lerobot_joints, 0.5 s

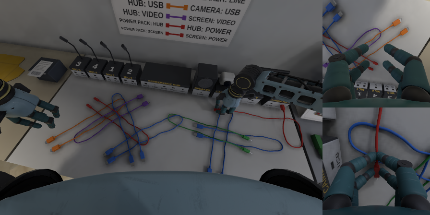R joints 78 67 -99 110 77 -72 -133, 422 -293 23, 1 0 -100, -100 3 -1, 0, tips 18 -5 130, 19 5 131, -19 11 131, -19 -10 130. L joints 126 108 -113 139 -88 106 123, 289 370 191, 0 0 -100, 0 100 0, 27, tips 19 22 131, 19 -21 131, -19 -21 131, -19 21 131. Torso joints 665. Base. Head 0 60. Camera 119 0 568, 50 0 -87, 0 -100 0
{"right_j1.pos": 77.7, "right_j2.pos": 67.5, "right_j3.pos": -99.3, "right_j4.pos": 110.5, "right_j5.pos": 77.5, "right_j6.pos": -72.1, "right_j7.pos": -133.0, "right_grip.pos": 0, "right_thumb_x.pos": 18.4, "right_thumb_y.pos": -5.4, "right_thumb_z.pos": 130.2, "right_index_x.pos": 18.6, "right_index_y.pos": 4.8, "right_index_z.pos": 130.7, "right_middle_x.pos": -18.6, "right_middle_y.pos": 11.4, "right_middle_z.pos": 130.5, "right_ring_x.pos": -18.6, "right_ring_y.pos": -9.6, "right_ring_z.pos": 130.3, "left_j1.pos": 126.1, "left_j2.pos": 108.4, "left_j3.pos": -112.8, "left_j4.pos": 138.9, "left_j5.pos": -88.3, "left_j6.pos": 106.0, "left_j7.pos": 122.9, "left_grip.pos": 24, "left_thumb_x.pos": 18.6, "left_thumb_y.pos": 21.5, "left_thumb_z.pos": 131.3, "left_index_x.pos": 18.6, "left_index_y.pos": -21.5, "left_index_z.pos": 131.0, "left_middle_x.pos": -18.6, "left_middle_y.pos": -21.5, "left_middle_z.pos": 131.0, "left_ring_x.pos": -18.6, "left_ring_y.pos": 21.5, "left_ring_z.pos": 131.0, "t1.pos": 665.3, "forward.pos": 0.0, "left.pos": 0.0, "turn_left.pos": 0.0, "pan.pos": -0.1, "tilt.pos": 60.1}

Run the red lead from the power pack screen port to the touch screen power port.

{"right_j1.pos": 81.4, "right_j2.pos": 69.2, "right_j3.pos": -97.6, "right_j4.pos": 113.0, "right_j5.pos": 80.6, "right_j6.pos": -76.6, "right_j7.pos": -133.3, "right_grip.pos": 0, "right_thumb_x.pos": 18.4, "right_thumb_y.pos": 25.5, "right_thumb_z.pos": 107.3, "right_index_x.pos": 18.6, "right_index_y.pos": -38.2, "right_index_z.pos": 88.9, "right_middle_x.pos": -18.6, "right_middle_y.pos": -32.1, "right_middle_z.pos": 93.6, "right_ring_x.pos": -18.6, "right_ring_y.pos": 33.2, "right_ring_z.pos": 92.5, "left_j1.pos": 126.0, "left_j2.pos": 108.4, "left_j3.pos": -112.9, "left_j4.pos": 139.0, "left_j5.pos": -88.4, "left_j6.pos": 105.9, "left_j7.pos": 122.9, "left_grip.pos": 24, "left_thumb_x.pos": 18.6, "left_thumb_y.pos": 21.7, "left_thumb_z.pos": 131.4, "left_index_x.pos": 18.6, "left_index_y.pos": -21.9, "left_index_z.pos": 131.5, "left_middle_x.pos": -18.6, "left_middle_y.pos": -21.9, "left_middle_z.pos": 131.5, "left_ring_x.pos": -18.6, "left_ring_y.pos": 21.9, "left_ring_z.pos": 131.5, "t1.pos": 665.7, "forward.pos": 0.1, "left.pos": 0.0, "turn_left.pos": 0.0, "pan.pos": -0.1, "tilt.pos": 60.0}
